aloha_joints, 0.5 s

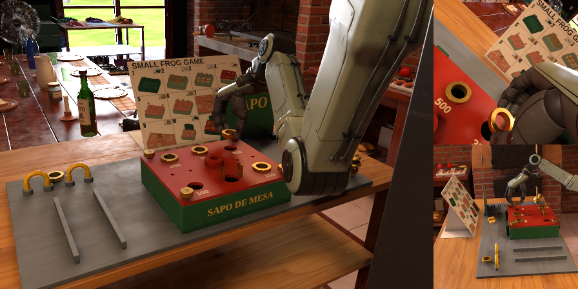R joints 10 16 104 19 -87 -29, 646 -18 143, 1 0 -100, 92 39 1, 36, tips 19 28 148, 31 83 150, 8 83 150, -13 52 67. Torso joints 830. Base. Camera -288 308 522, 88 -27 -39, -28 -96 3
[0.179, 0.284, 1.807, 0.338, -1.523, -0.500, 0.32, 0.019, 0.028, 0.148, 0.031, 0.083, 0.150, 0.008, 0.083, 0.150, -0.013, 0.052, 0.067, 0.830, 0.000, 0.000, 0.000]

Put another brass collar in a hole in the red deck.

[0.186, 0.274, 1.768, 0.344, -1.491, -0.526, 0.19, 0.021, 0.051, 0.143, 0.030, 0.073, 0.147, 0.007, 0.072, 0.146, -0.013, 0.052, 0.067, 0.830, 0.000, 0.000, 0.000]
